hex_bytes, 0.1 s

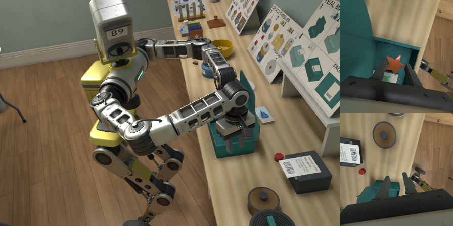R 119 694 674, 0 100 0, -90 0 -43, 34. L 130 776 872, 1 98 -21, -100 0 -8, 48. Base. Camera 889, -8 61 79, 99 14 0

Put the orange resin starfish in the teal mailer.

800800800800800800B0D7EA7F2859800800800A80800800800
